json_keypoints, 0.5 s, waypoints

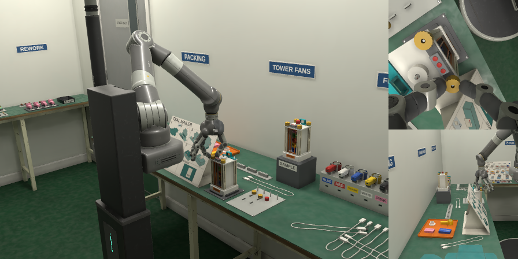R 428 57 196, 0 0 -100, -84 55 0, 16, tips 0 -22 175, 30 98 175, 0 18 177, -30 98 175. Base. Camera -709 -1259 881, 59 75 -31, 78 -63 -4
{"arm": {"points": [427.6, 56.7, 316.3, 443.0, 46.9, 196.3, 412.5, 66.8, 196.3], "thumb": [0.0, -21.6, 174.9], "index": [30.3, 97.9, 174.7], "middle": [0.0, 18.1, 176.8], "ring": [-30.3, 98.3, 174.7]}, "base": [0.0, 0.0, 0.000]}

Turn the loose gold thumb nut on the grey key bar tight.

{"arm": {"points": [426.8, 56.3, 316.9, 434.3, 48.7, 196.9, 419.8, 64.2, 196.9], "thumb": [0.0, -14.2, 172.4], "index": [30.3, 94.1, 176.2], "middle": [0.0, 6.6, 172.6], "ring": [-30.3, 94.9, 176.5]}, "base": [-0.2, 0.0, 0.000]}
